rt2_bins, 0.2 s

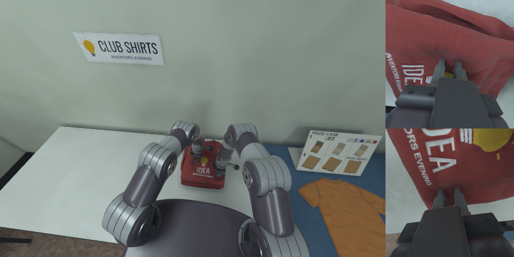R 415 -96 79, 0 0 -100, 100 5 0, 24. L 491 51 78, 0 0 -100, 100 5 0, 24. Base. Camera 20 11 970, 64 9 -77, 15 -99 0

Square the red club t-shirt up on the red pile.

0 128 128 124 128 128 128 190 128 128 124 128 128 128 189 128 128 128
